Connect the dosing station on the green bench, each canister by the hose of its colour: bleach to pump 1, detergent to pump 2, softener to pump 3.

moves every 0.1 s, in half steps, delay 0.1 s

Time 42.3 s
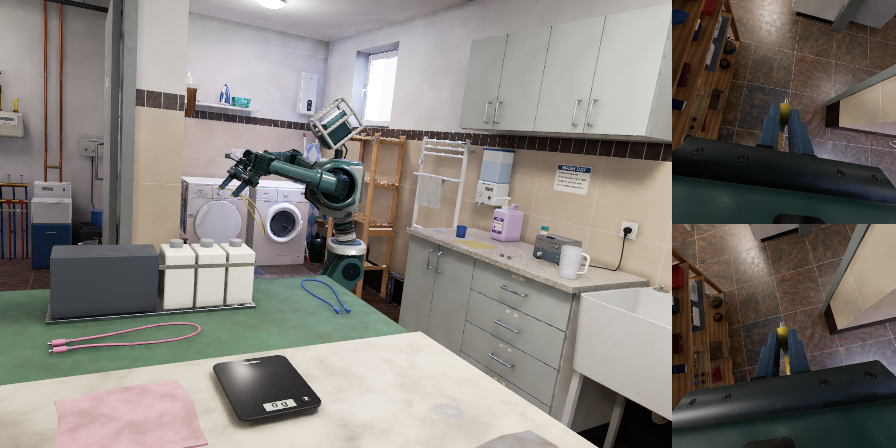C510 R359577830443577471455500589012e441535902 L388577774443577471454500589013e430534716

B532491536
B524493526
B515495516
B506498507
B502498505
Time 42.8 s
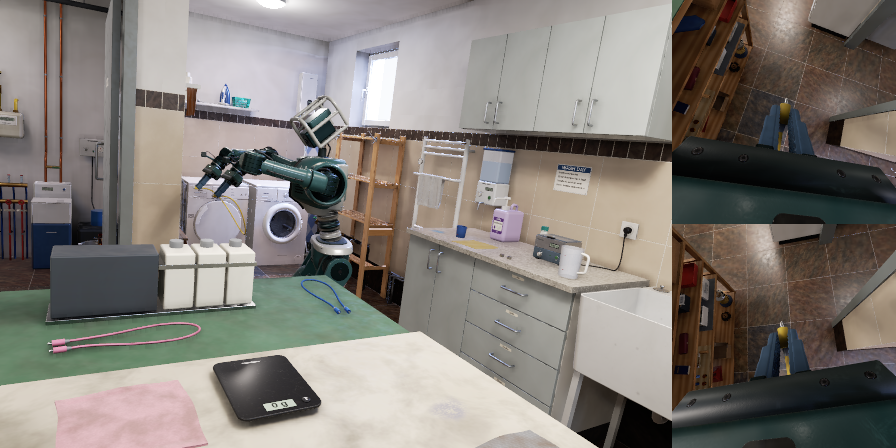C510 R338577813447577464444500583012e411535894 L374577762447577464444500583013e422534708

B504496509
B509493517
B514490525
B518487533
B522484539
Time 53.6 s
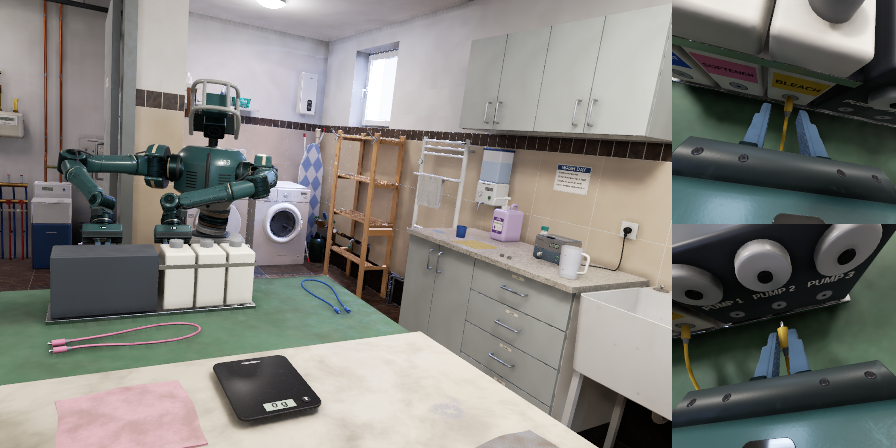C510 R335614592530577443412500453012e266548673 L383611610530577444412500453035e434551669

R556532505 L541428555
R558532506e540514471 L544428555
R557532508 L543430552499500497500
R554528506 L542436549
R547526505 L537442545
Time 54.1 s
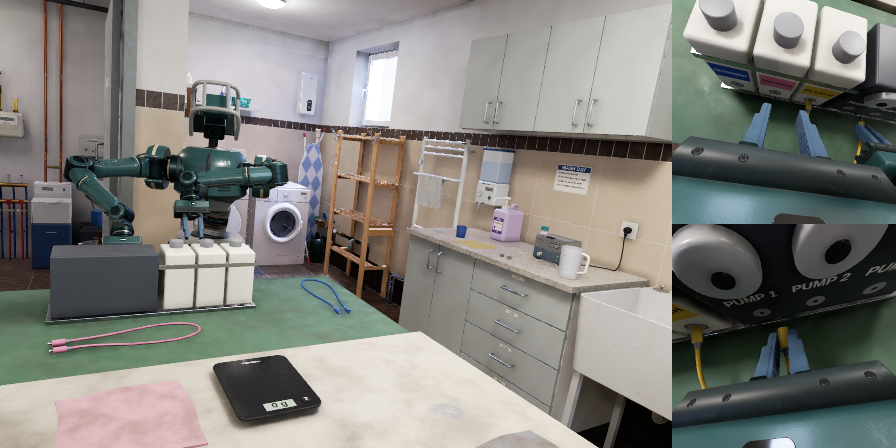C510 R352623593530577443412500453012e278554664 L395590626530577443411500454035e452537673

R535520503 L528458533
R523512503 L517472520
L506486510
R502502501 L503496504
L500500500500500500500
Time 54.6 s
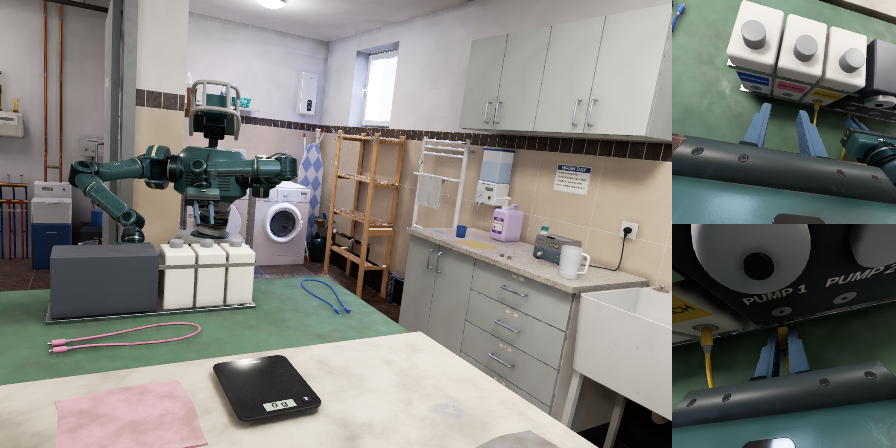C510 R357626594530577443412500453012e282557662 L399583631530577443412500453035e457533675

hold
L500502500
R501498498
R500494491
R501490485500498500500
R503492486
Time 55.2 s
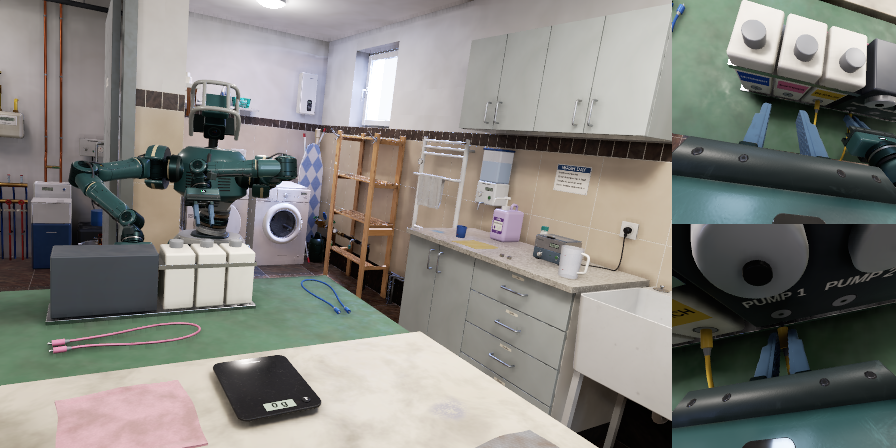C510 R357626593530577443412500453012e282557662 L399583631530577443412500453035e457533675

R503498490
R503500495
R502500496
R502500496
R503500495
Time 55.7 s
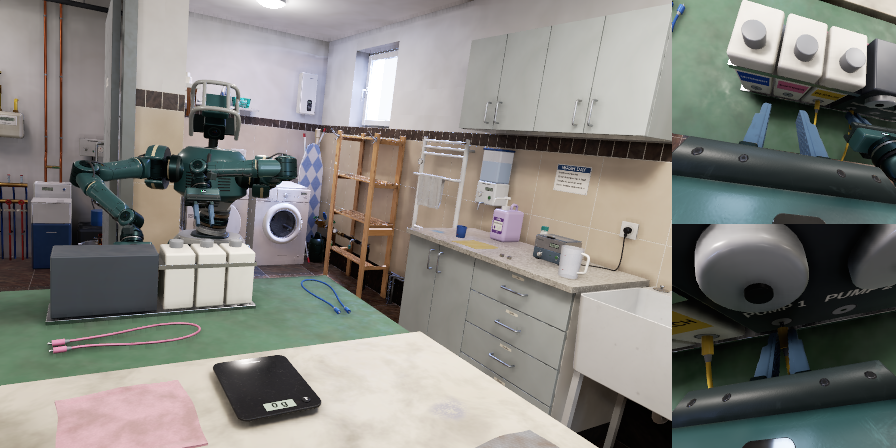C510 R358625591530577443412500452012e284556661 L399583631530577443412500453035e457533675

R506500489
R507500488
hold
hold
R506500489
R507500486
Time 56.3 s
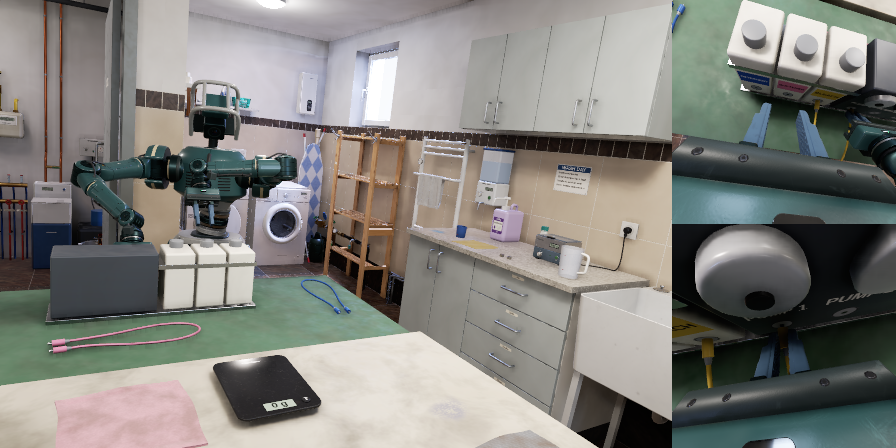C510 R358625590530577444412500453012e285556661 L399583631530577443412500453035e457533675

R508500484e512496495
R510500481e514496494
R511500479
R510500481
hold
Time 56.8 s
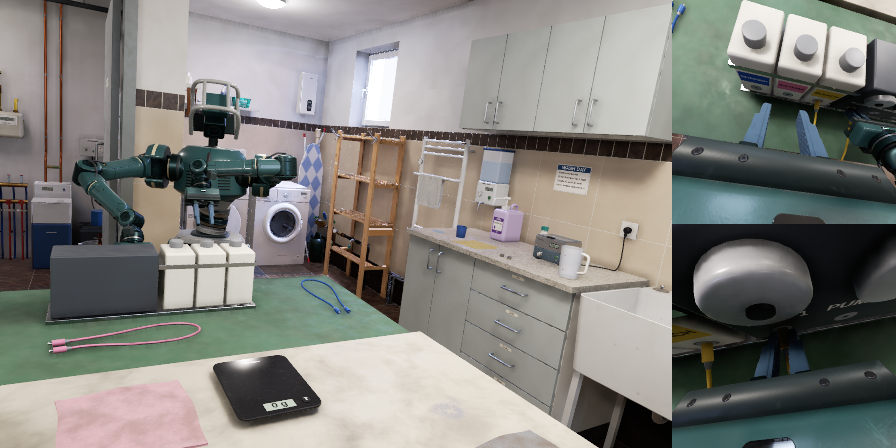C510 R359625589529578444412500453012e286555660 L399583631530577443412500453035e457533675

R508498484
R505498491
R502498496
R500498500 L501500498
R501498503
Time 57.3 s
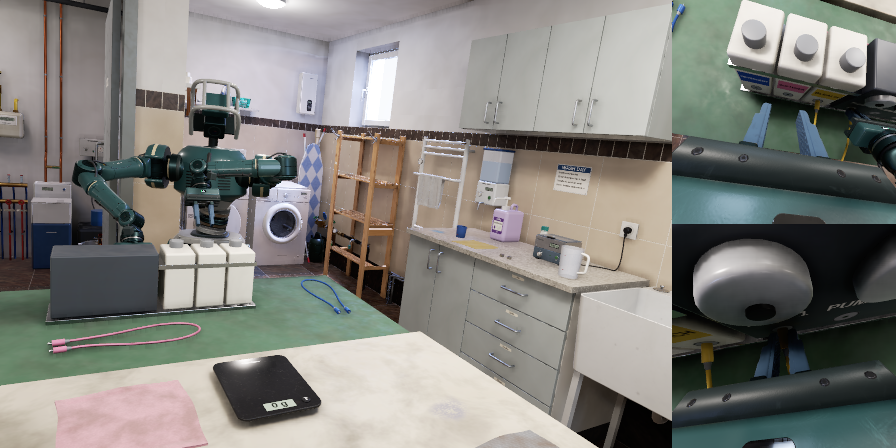C510 R359625589530577444412500453012e286556660 L399583631530577443412500453035e457533675

R501500503
hold
hold
R498500504501498498522
hold
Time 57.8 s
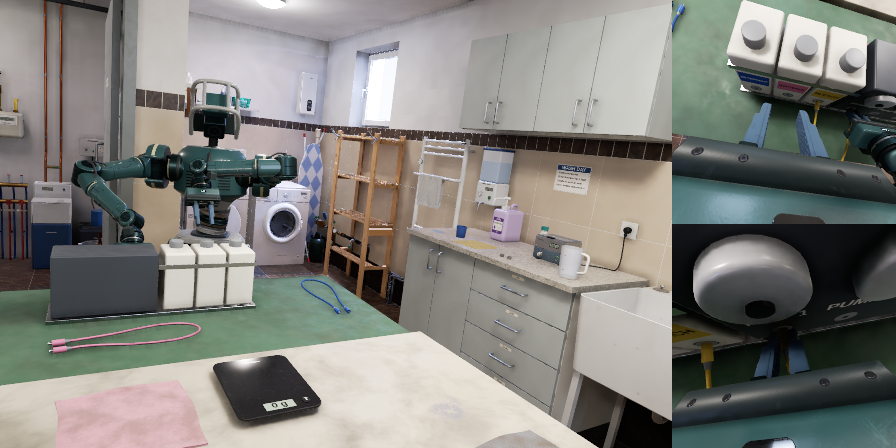C510 R359625589530577443412500453012e286556660 L399583631530577443412500453035e457533675

R499498502500500500500
hold
hold
hold
R498494504 L506498501
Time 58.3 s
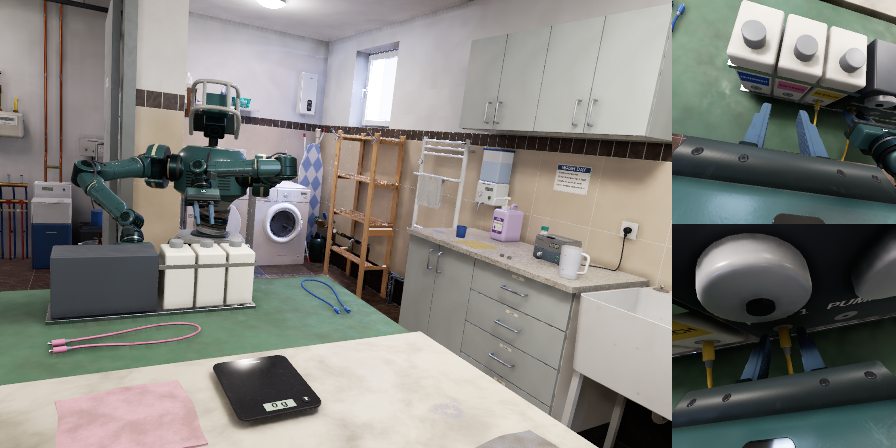C510 R359625589531577443412500452034e285556661 L399583631530577443412500453035e457533675

R495484509 L520496501
R493464512500502500500 L541492504500498500500
R495442518500506500500 L565488505500496500500
R506426514500514500500e493462501 L584484508500494500500
R521416502500524500500e519456490 L597482508500494500500e579490551
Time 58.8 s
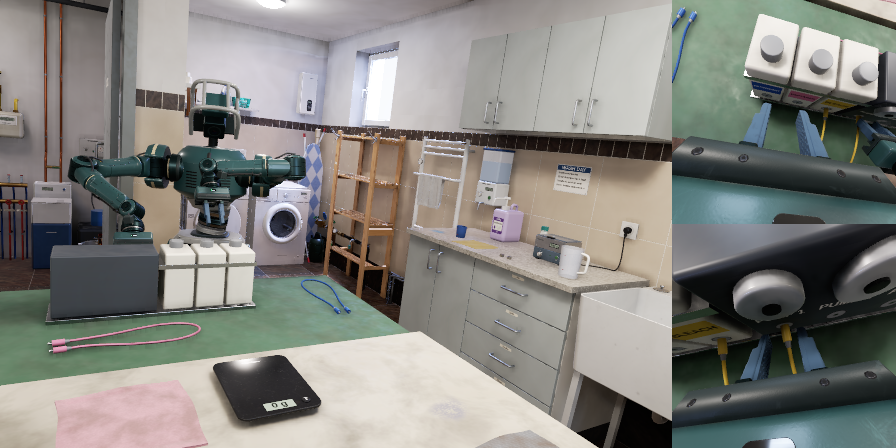C510 R358615592529576442411500455034e282552662 L410581632531577444412500452035e464532678

R535412489500532500500e544456480 L604480509500496500500e583490562
R545412483500536500500e565458475 L604480509500496500500
R556400475496538498500 L597482508500494500500
R570386474493536496500 L593482508500494500500
R564400459495538497500 L580488504500496500500
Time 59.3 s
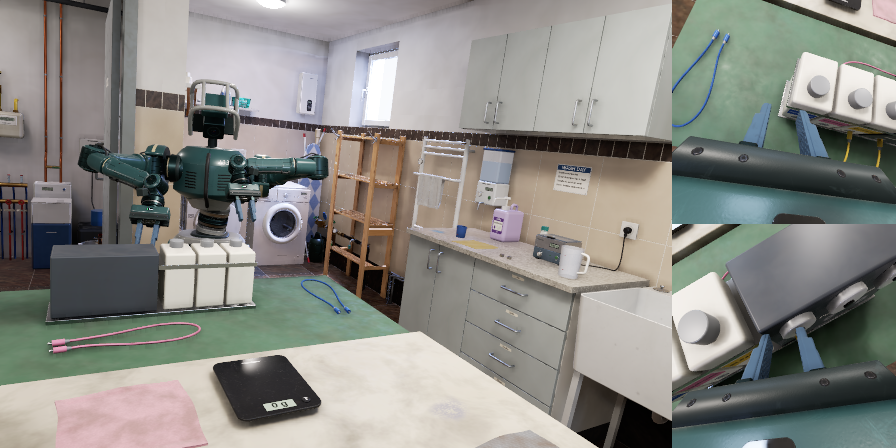C510 R365594592507579438401499487032e293541658 L436576635534577445415500448035e485532694

R560402464493536496500 L554494501
R538438484498528499500 L528496503500498500500
R521456491498520499500
R512476495498512499500
R506492497
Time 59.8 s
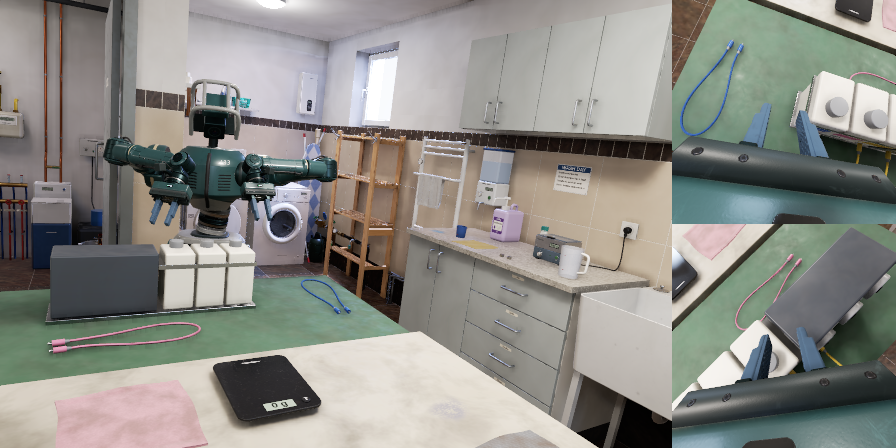C510 R378574585492577436401500514034e316533655 L447574635534577446416500446035e493533703

R501498498500500500500
hold
hold
B500501502
B501505508
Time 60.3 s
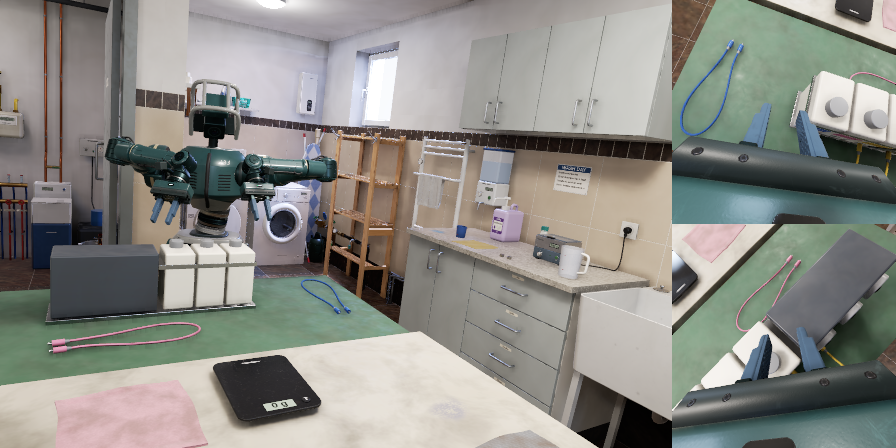C510 R378574585492577436401501514034e317532655 L447574635535577446416500446035e493533703

B503511516
B505517525
L505502498 B507522533
B508526540
B508530545
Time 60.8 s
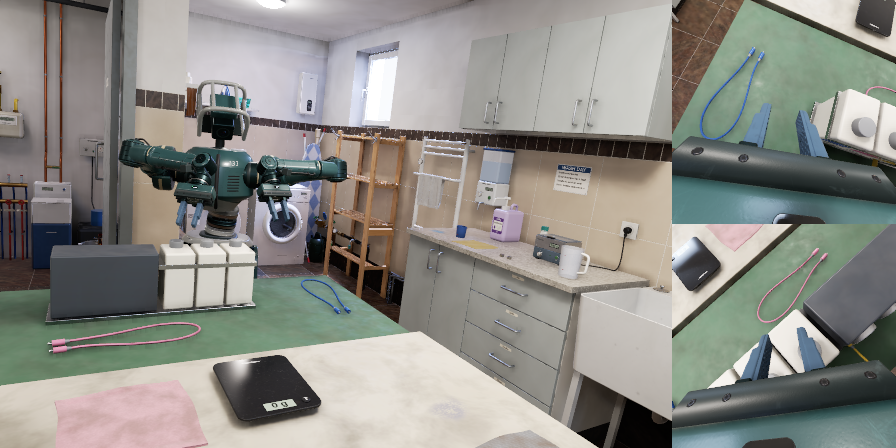C510 R405574585498577436400501503034e337532649 L468574642540577450422500438035e507533715

B509533549
B509535553
B510536555
B510536556
B510536555
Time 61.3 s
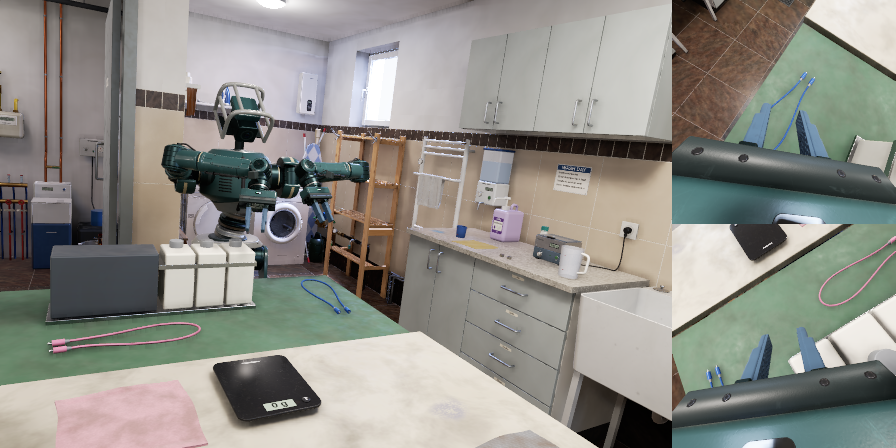C510 R452574592510577437401500485034e369533643 L504574659548577458434500425035e527533735

B509534552
B508532548
B508529544
B507525538
B506519530
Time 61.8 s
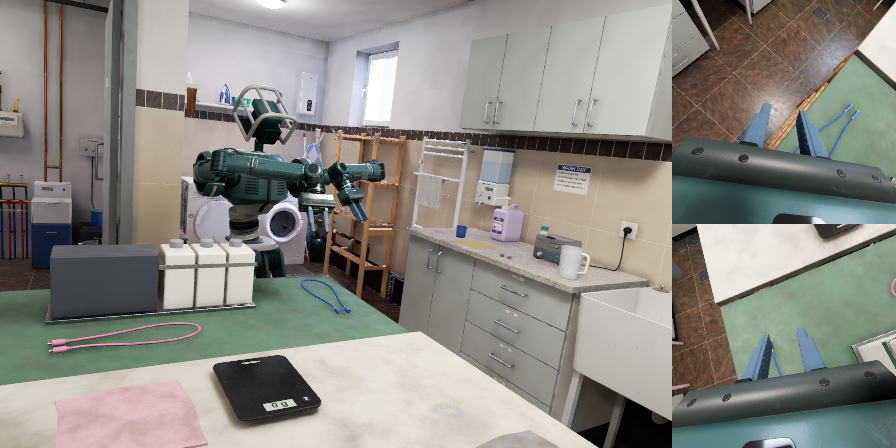C510 R501574610522577440406500466034e414532644 L539574686555577468450500413035e548533767

B504514523
B503509514
B501504506
hold
hold
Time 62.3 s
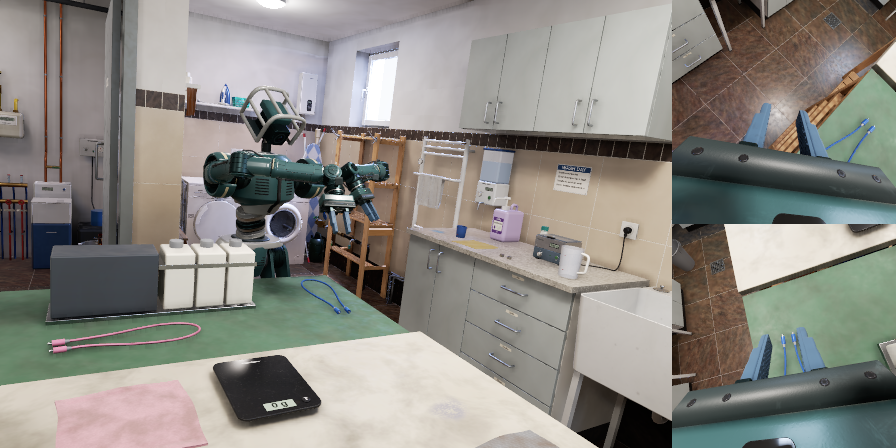C510 R512574615525577441408500462034e423532645 L546574693557577471454500411035e551533775

hold
hold
hold
hold
hold
R500512500
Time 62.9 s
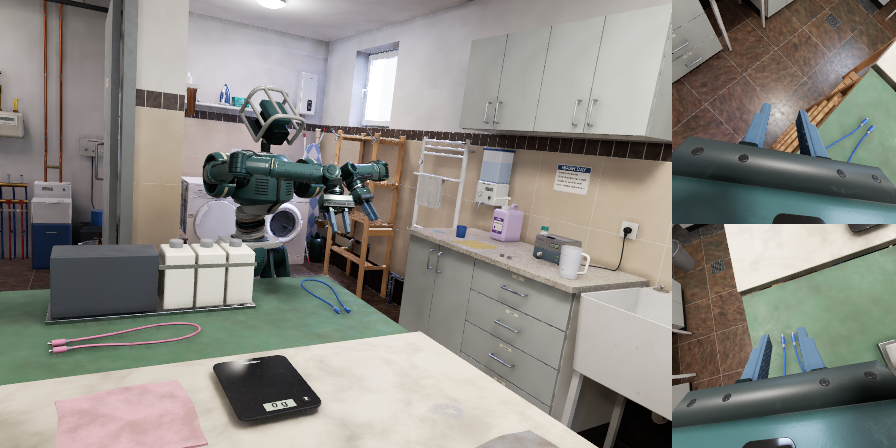C510 R512574615525577441408500462034e423532645 L546574693557577471454500411035e551533775

R500528500
R498554499
R496574500
R496588500
R497594501
